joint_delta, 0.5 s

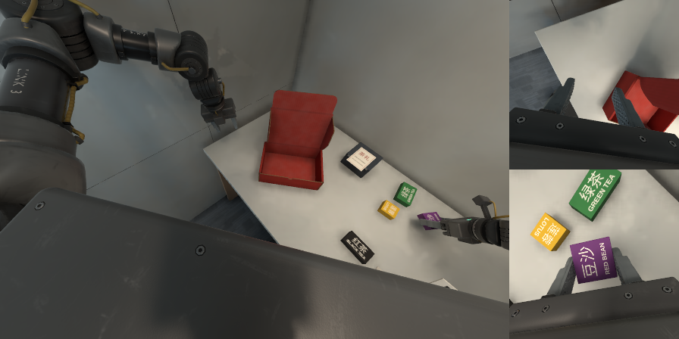R joints 79 85 -118 97 -28 -1 -100, 417 -578 77, 39 14 -91, 33 -94 0, 55. L joints 103 35 -116 104 -60 -3 -1, 565 237 214, 21 -9 -97, 33 -93 16, 60. Torso joints 805. Base. Camera 116 15 705, 50 12 -86, 23 -97 0

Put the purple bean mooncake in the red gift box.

R525447566653396345673498 L501501500503500499501500 B500500500
